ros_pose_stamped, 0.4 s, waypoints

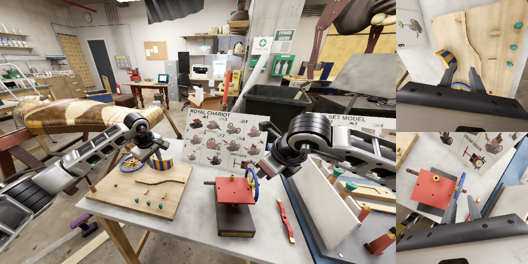R 470 -128 176, 42 7 -91, 64 -73 24, 26. L 513 279 106, 24 -2 -97, -90 37 -23, 34. Base. Camera 129 18 489, 86 17 -49, 20 -98 0
right_pose: {position: {x: 0.4701, y: -0.1276, z: 0.1757}, orientation: {x: 0.905, y: 0.366, z: 0.212, w: 0.045}}
right_gripper: {position: 0.0260}
left_pose: {position: {x: 0.5128, y: 0.2793, z: 0.1056}, orientation: {x: -0.554, y: 0.824, z: -0.078, w: 0.096}}
left_gripper: {position: 0.0336}
base: {forward: 0.0000, left: 0.0000, turn_left: 0.000}

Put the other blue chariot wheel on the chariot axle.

right_pose: {position: {x: 0.4747, y: -0.1349, z: 0.1681}, orientation: {x: 0.807, y: 0.550, z: 0.196, w: 0.091}}
left_pose: {position: {x: 0.5466, y: 0.4082, z: 0.0814}, orientation: {x: -0.405, y: 0.895, z: 0.042, w: 0.181}}
left_gripper: {position: 0.0376}
